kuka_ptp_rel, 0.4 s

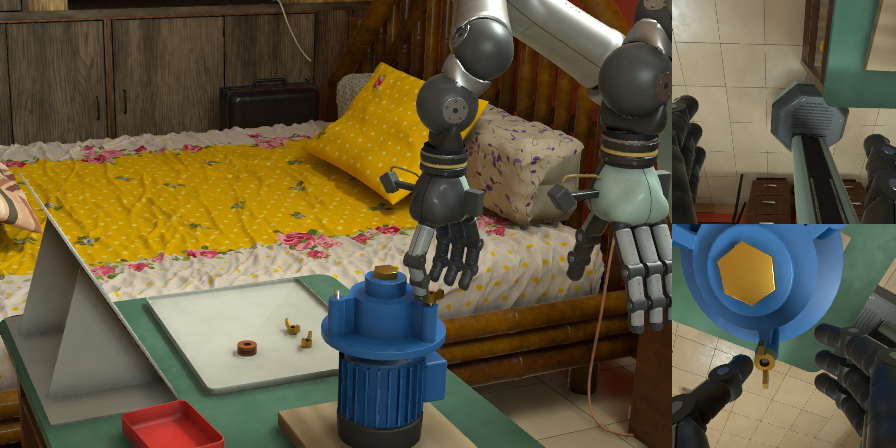R joints 124 13 -115 95 -71 31 -42, 530 -51 263, 0 -1 -100, -85 -52 0, 50, tips 0 -34 145, 23 32 147, 0 33 147, -23 32 147. L joints 147 38 -125 118 -74 39 -108, 448 214 338, 0 0 -100, 0 -100 0, 126, tips 0 76 145, 23 -74 147, 0 -74 147, -23 -74 147. Torso joints 688. Base. Camera 1162 1165 781, -36 -88 -31, -93 37 2

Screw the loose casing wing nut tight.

R: PTP_REL {A1 0.19, A2 1.09, A3 -0.49, A4 0.23, A5 -0.12, A6 -0.06, A7 -1.05}
R: GRIP(50.1)
